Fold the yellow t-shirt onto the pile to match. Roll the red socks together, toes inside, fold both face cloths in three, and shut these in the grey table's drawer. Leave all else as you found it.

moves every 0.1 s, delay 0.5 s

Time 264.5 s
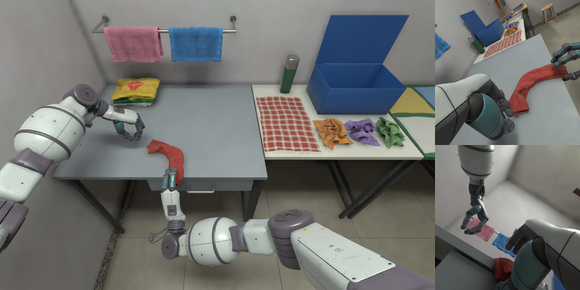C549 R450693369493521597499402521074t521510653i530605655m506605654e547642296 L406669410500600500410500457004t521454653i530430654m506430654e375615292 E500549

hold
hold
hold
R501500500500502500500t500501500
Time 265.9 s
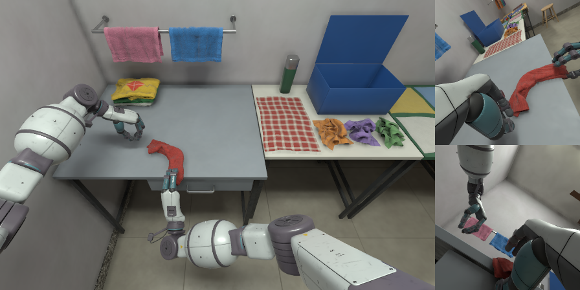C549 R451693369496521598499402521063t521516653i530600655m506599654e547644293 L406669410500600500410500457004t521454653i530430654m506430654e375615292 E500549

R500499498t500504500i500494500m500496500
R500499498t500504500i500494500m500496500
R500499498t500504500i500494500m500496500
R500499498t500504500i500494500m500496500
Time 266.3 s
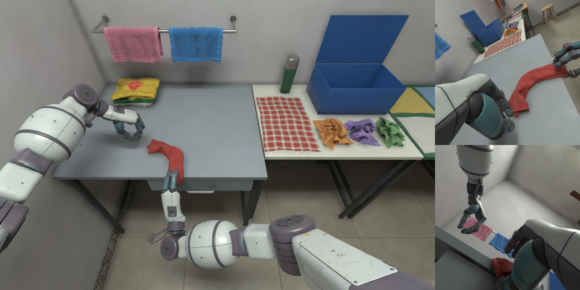C549 R452692368496521598499402521052t521521653i530593655m506593654e548644293 L406670410500600500410500457004t521454653i530430654m506430654e375615292 E500549

R500499498t500504500i500494500m500496500
R500499499t500504500i500494500m500496500
R500499500t500505500i500494500m500496501
R500499501t500505500i500494500m500496501
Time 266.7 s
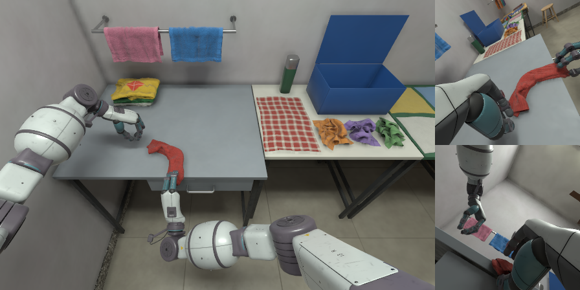C549 R452692367496521598499402521041t521525653i530586655m506588654e548644293 L406670410500600500410500457004t521454653i530430654m506430654e375615292 E500549

R500499501t500505500i500494500m500495500
R500499500t500505500i500493500m500494500
R500499500t500505500i500493500m500494500
R500499500t500505500i500493500m500495500
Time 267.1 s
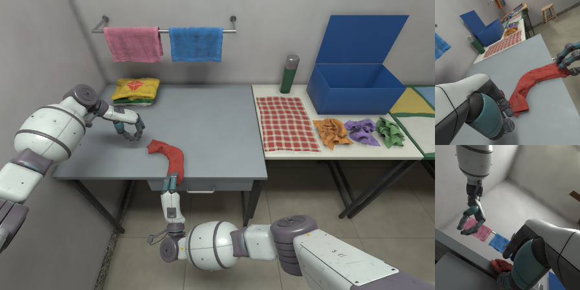C549 R452691367496521598499402521031t522530653i530579655m506583654e549644293 L406670410500600500410500457004t521454653i530430654m506430654e375615292 E500549

R500499500t500505500i500493500m500494500
R500499500t500505500i500493499m500494500
R500499500t500505500i500494499m500494500
R500498499t499505500m500494500
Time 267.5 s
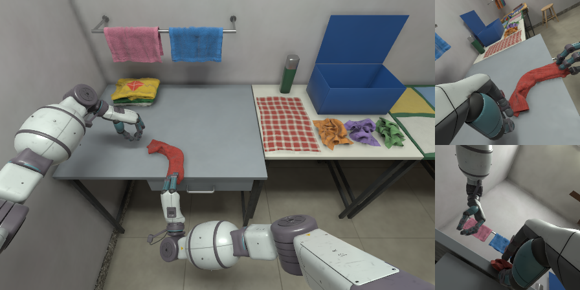C549 R452691367496521598499402521018t522536653i530571655m506577655e549644293 L406670410500600500410500457004t521454653i530430654m506430654e375615292 E500549

R500498499t499506499m500494499
Rt500505499m500494499
Rt500506499i500497499m500499499
Rt501511497i500493498m500499499
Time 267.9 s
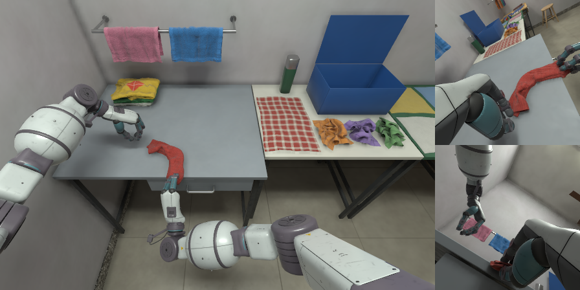C549 R452691367496521598499402521005t522541653i530563655m506570655e549644293 L406670410500600500410500457004t521454653i530430654m506430654e375615292 E500549

Rt501516495i499490496m500497498
Rt502518494i499489495
hold
hold
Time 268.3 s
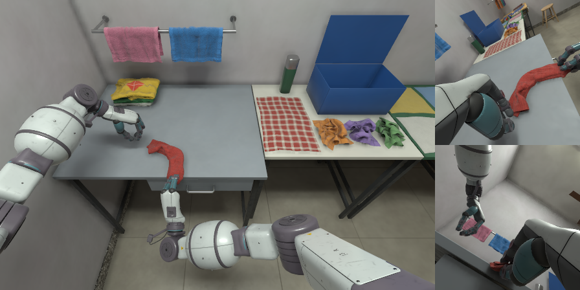C549 R452690367496521598499402521000t521542654i530562655m506563654e550644293 L406670410500600500410500457004t521454653i530430654m506430654e375615292 E500549

R500498500497500500500
R500497500495500500500
R500495501494500500500
R500496500493500500500
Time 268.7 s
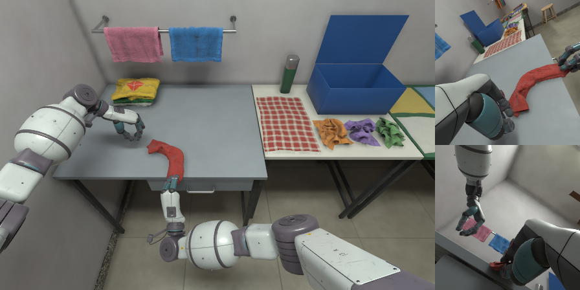C549 R452690367496521598499402521000t521544653i530563655m506562653e550644293 L406670410500600500410500457004t521454653i530430654m506430654e375615292 E500549

R500495501492500499500
R500495501492500499500
R500495502492500500500
R501495501491500500500
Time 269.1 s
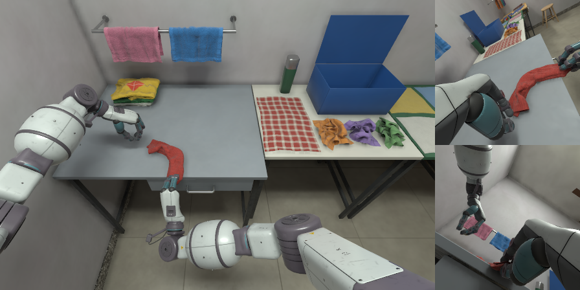C549 R452689367496525597499403525000t522545653i530564655m506562653e551644293 L406670410500600500410500457004t521454653i530430654m506430654e375615292 E500549

R500494502490500500500e511495506
R500493502490500500500
R500494503489500500500
R500495502488500499500
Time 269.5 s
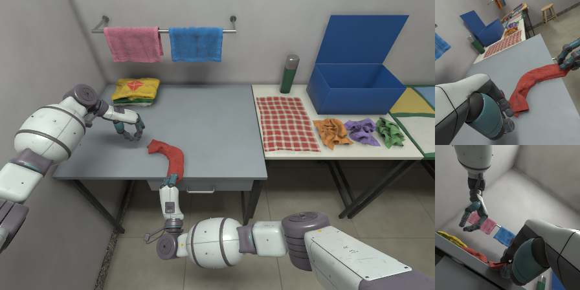C549 R452688367497535593498406535000t522545653i530564655m506562653e556643295 L406670410500600500410500457004t521454653i530430654m506430654e375615292 E500549

R500493503487500499500
R500493503486500500500e511494506
R501493504485500500500e510493507
R500492505484500500500e508493508
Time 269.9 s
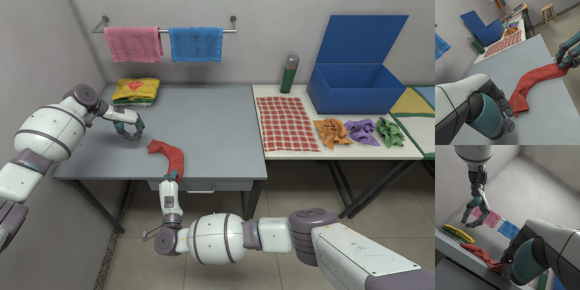C549 R452686368497548588499412548000t522545653i530564655m506562653e560641297 L406669410500600500410500457004t521454653i530430654m506430654e375615292 E500549

R500492507483500499500e507493507
R500493507483500499500e506493508
R501492507482500499500e504492509
R500493508481500500500e503491510
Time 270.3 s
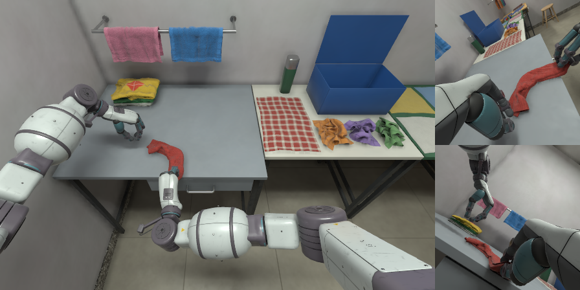C549 R452684368497563577498423563000t522545653i530564655m506562653e565640298 L406670410500600500410500457004t521454653i530430654m506430654e375615292 E500549

R500493510481500500500e501490511
R500495510481500500500e499490511
R501496509480500499500e497490511
R500496510480500499500e495489512
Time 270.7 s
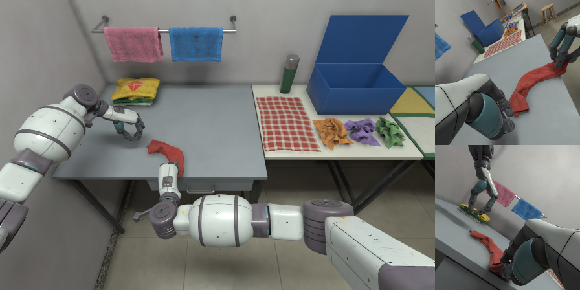C549 R452682370498579561497439579000t521545653i530564655m506562653e568637301 L406669410500600500410500457004t521454653i530430654m506430654e375615292 E500549

R500496511480501499500e493489513
R500498511481501500500e492489512
R501497512481500500500
R501497513481500500500
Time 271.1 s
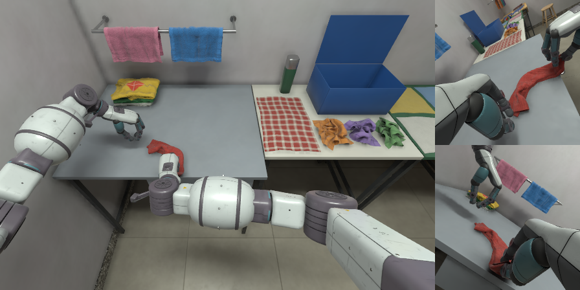C549 R452681372498593538497462592000t521545653i530564655m506562653e568633305 L406670410500600500410500457004t521454653i530430654m506430654e375615292 E500549

R500499512481500499500
R500500511482500499500
R500499511484500500500
R500500510484500500500
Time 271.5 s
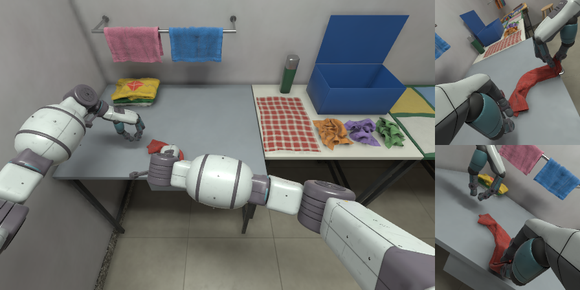C549 R452680376500599512497488599000t521545653i530563655m506562653e566629310 L406670410500600500410500457004t521454653i530430654m506430654e375615292 E500549

R500502510485500500500
R500502510486500500500
R500504509487500499500e484489510
R500503509487500499500
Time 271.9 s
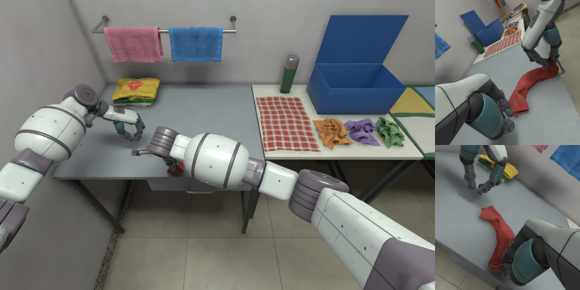C549 R452679379501599486496514599000t521545653i530563655m506562653e561625314 L406670410500600500410500457004t521454653i530430654m506430654e375615292 E500549

R500503509488500500500
R500504508489501500500
R501504508490501500500
R500503507491500499500
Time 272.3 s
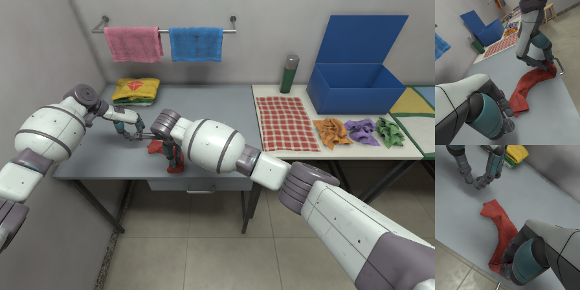C549 R452680382501594466496534594000t521545653i530563655m506562653e554622318 L406670410500600500410500457004t521454653i530430654m506430654e375615292 E500549

R500504507492500499500
R500505506492500500500
R500506506493500500500e485489506
R501505506493500500500e486486508
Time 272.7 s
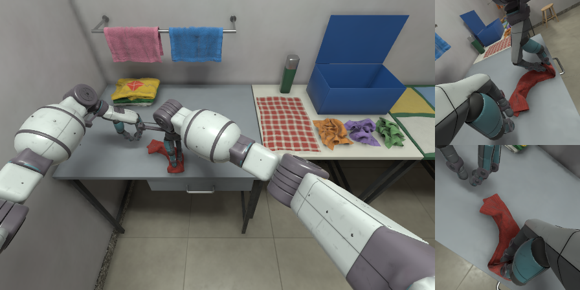C549 R452681385502587450497550587000t521545653i530563655m506562653e547617321 L406670410500600500410500457004t521454653i530430654m506430654e375615292 E500549

R500505506494500500500e485485508
R501505506494500500500e486487506
R500503504e490492504
hold
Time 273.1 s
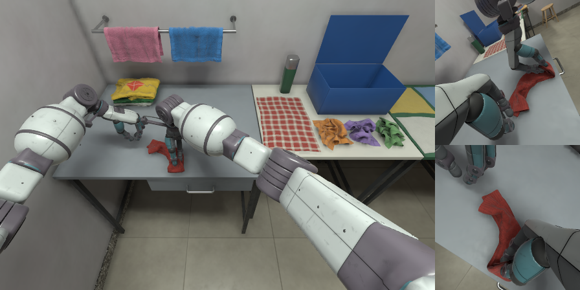C549 R452683387502580440497560580000t521545653i530563655m506562653e540614323 L406670410500600500410500457004t521454653i530430654m506430654e375615292 E500549

hold
hold
hold
R500499501507500500500t501513496i499490497m500500499e517502502
